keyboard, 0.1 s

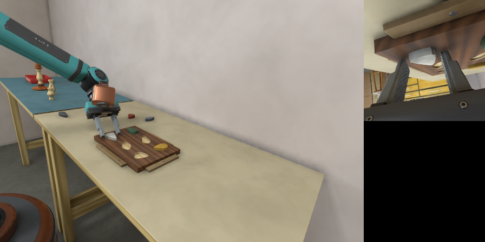R -230 293 626, 45 69 -56, 78 0 63, 45. Camera 327, 3 34 94, 100 -9 0

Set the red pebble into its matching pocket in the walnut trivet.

> d1 r6
